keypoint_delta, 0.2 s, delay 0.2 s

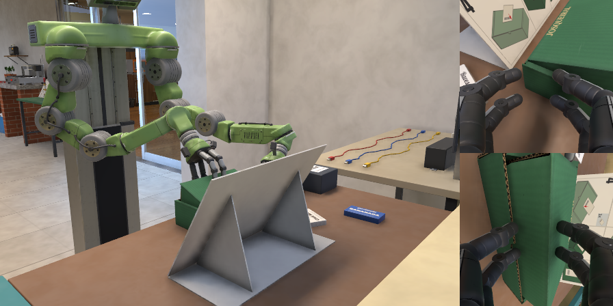R -54 374 1195, 49 72 -49, 50 -70 -51, 44, tips 18 -29 147, 18 32 147, -18 32 147, -18 -29 146. L 118 410 1202, -29 56 -78, -94 -1 35, 36, tips 18 26 147, 18 -26 146, -18 -26 146, -18 26 146. Base. Camera 484, 0 23 97, 100 1 0

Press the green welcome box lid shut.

R499496501500496500488521513t500500500i500495499m500495500r500501500 L497509499498503504506502500t497502501i500500500m500500500r500500500 B500500500
